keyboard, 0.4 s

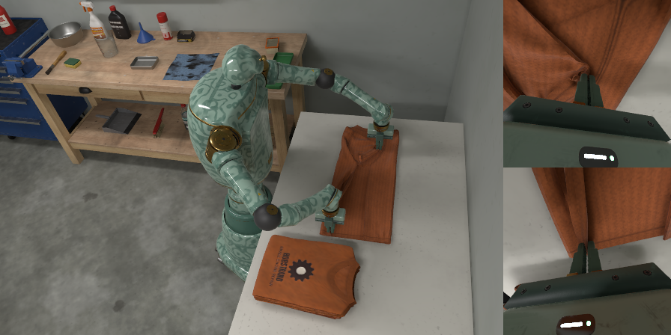R 113 1460 1036, 0 100 1, 96 0 -27, 5. L 394 1460 1480, 0 100 0, 96 0 -29, 2. Base. Camera 1486, -10 71 70, 99 14 0

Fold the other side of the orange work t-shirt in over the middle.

R> d6 r4 s1 z17 L> d5 r4 s2 z20
